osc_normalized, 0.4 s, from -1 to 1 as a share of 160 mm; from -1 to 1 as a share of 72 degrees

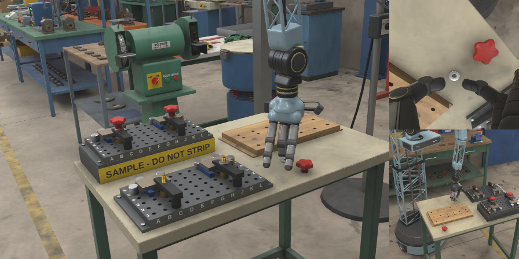R 545 72 28, 1 0 -100, -30 95 0, 32, tips 0 -29 158, 30 124 157, 0 26 160, -30 125 157. Camera -29 1169 570, 60 -72 -35, -78 -63 -6

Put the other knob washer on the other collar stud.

[0.001, 0.002, -0.086, 0.000, 0.000, 0.000, 0.58, 0.000, 0.000, 0.000, 0.000, 0.000, 0.000, 0.000, 0.000, 0.000, 0.000, 0.000, 0.000]
